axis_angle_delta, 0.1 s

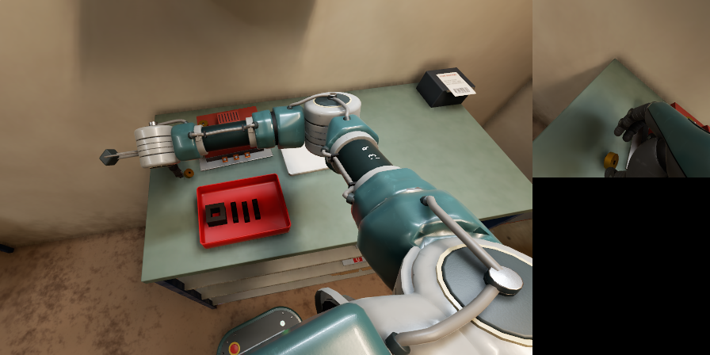R 570 26 55, -1 0 -100, 98 -20 -1, 42, tips 14 18 124, 24 75 125, 6 76 125, -9 40 66, -21 39 59. Base. Head -24 57. Camera 118 -31 604, 49 -22 -84, -41 -91 0

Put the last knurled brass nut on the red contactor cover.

position: 0.0 0.1 -1.5; rotation: 0.43 -0.09 0.90 0.4; gripper: 4.2; thumb: 0.0 0.0 0.0; index: 0.0 0.0 0.0; middle: 0.0 0.1 0.0; ring: 0.0 0.0 0.0; little: 0.1 0.0 0.0
